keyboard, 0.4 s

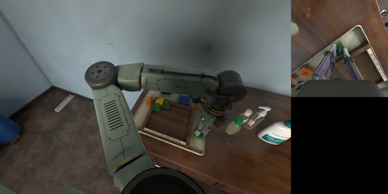R 230 476 258, 0 100 0, -86 0 -51, 18. Base. Camera 517, 0 73 69, 100 0 0

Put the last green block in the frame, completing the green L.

> f1 x11
